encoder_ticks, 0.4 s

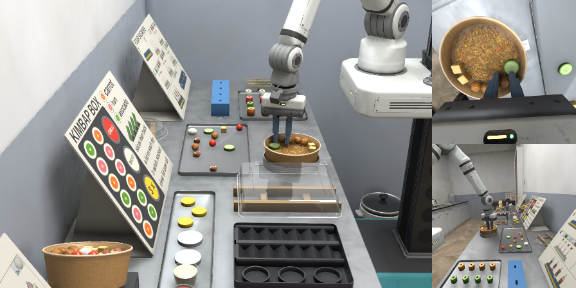R joints -47 40 110 1 29 -30, 407 384 60, 0 0 -100, 97 -25 0, 20. Torso joints 539. Base. Camera 558 1808 664, 2 -92 -40, -100 -2 0
1518,2507,3299,2064,2375,1706,20,539,0,0,2048

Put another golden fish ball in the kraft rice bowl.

1520,2510,3302,2062,2370,1706,35,539,0,0,2048
